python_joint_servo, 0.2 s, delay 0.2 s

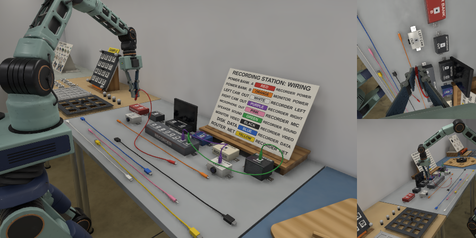R joints -47 43 -24 81 7 64 114, 522 243 179, 0 -20 -98, 100 0 0, 11. Torso joints 369. Base. Camera -103 -822 533, 61 70 -37, 76 -64 3
arm.servo_j([-0.814, 0.755, -0.420, 1.422, 0.122, 1.109, 1.993])
arm.gripper.move(0.011)
torso.move(0.369)
base.move(0.000, 0.000, 0.000)

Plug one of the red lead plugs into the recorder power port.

arm.servo_j([-0.840, 0.964, -0.542, 1.285, -0.077, 1.241, 2.044])
arm.gripper.move(0.000)
